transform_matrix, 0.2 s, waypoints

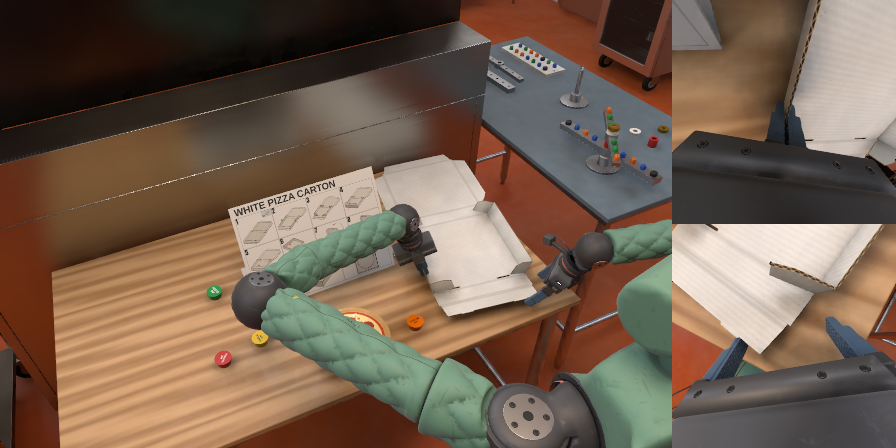R 594 -104 850, 32 40 -86, 72 -69 -6, 110. L 746 165 843, -3 -30 -95, -4 -95 30, 2. Base. Camera -331 587 2023, 75 -12 -65, -22 -97 -6
right matrix: 0.617 0.720 0.318 0.594 0.600 -0.692 0.401 -0.104 0.508 -0.057 -0.859 0.850; gripper: 0.110
left matrix: 0.999 -0.040 -0.033 0.746 -0.048 -0.952 -0.304 0.165 -0.019 0.305 -0.952 0.843; gripper: 0.002
base: 0.000 0.000 0.000

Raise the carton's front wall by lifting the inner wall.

right matrix: 0.681 0.704 0.202 0.604 0.582 -0.687 0.435 -0.103 0.445 -0.178 -0.878 0.860
left matrix: 0.997 -0.068 -0.025 0.744 -0.073 -0.949 -0.306 0.165 -0.003 0.307 -0.952 0.840; gripper: 0.000
